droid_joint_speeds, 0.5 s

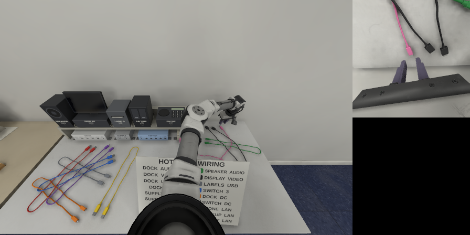R joints 6 91 107 54 -87 -73 -76, 859 -342 59, 23 5 -97, -23 97 0, 25. Torso joints 677. Base. Head 0 43. Camera 253 0 674, 73 0 -68, 0 -100 0

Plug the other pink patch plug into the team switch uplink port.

[0.03, -0.04, 0.02, -0.01, 0.03, 0.00, -0.16, 0.77, 0.000, 0.000, 0.000, 0.000, 0.00, 0.00]
